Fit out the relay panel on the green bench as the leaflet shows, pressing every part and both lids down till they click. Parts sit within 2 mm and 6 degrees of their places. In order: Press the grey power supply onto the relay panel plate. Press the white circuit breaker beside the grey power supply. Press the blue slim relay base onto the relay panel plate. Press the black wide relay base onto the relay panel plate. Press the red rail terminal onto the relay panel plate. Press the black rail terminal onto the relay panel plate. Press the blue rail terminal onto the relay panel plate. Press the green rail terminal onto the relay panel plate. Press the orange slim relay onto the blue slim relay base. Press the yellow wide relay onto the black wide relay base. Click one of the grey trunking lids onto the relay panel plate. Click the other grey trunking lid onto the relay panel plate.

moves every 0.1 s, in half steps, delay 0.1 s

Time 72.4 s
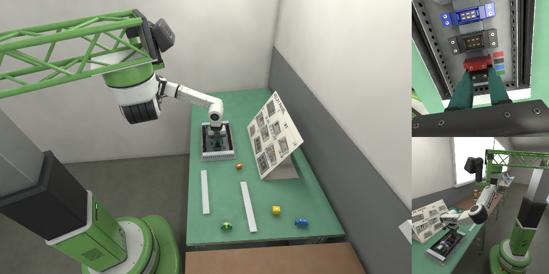C543 R499712456500600500600500503029e427618475

hold
R498506502
R498496500
R498494500
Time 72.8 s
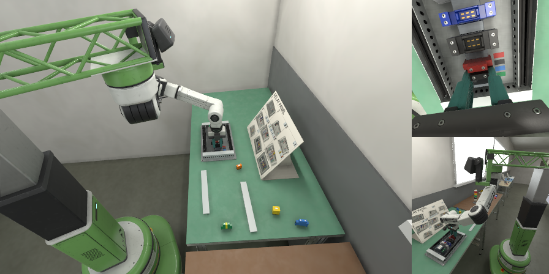C543 R498713456500600500600500503029e426618475

R500494500500500500500
hold
hold
R500494500500500500510
R498494500500500500509
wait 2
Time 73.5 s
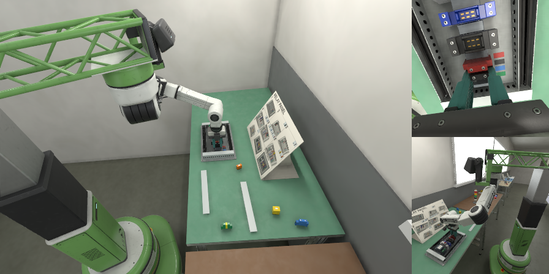C543 R498713456500600500600500503029e426618475

R500498500
hold
R502488498
R506464492
